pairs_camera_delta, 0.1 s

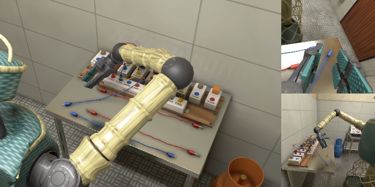R -259 -57 1660, -73 61 30, -47 -78 42, 30. Base. Camera 2198, 4 -69 -72

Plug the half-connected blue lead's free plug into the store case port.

position x=-58 y=+11 z=+16 rotation rx=-9.2 ry=-1.1 rz=+10.9 | base forward=+0 left=+0 turn_left=+0.0
